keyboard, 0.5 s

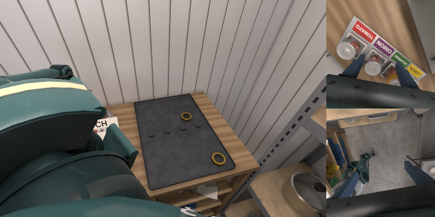R 339 198 -357, 0 100 0, 35 0 -94, 110. L -378 499 520, 4 100 -2, -48 0 -88, 74. Base. Head 50 42. Camera 635, 0 67 74, 100 0 0

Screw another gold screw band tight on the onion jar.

L> d121 w24 k1 q21 l3
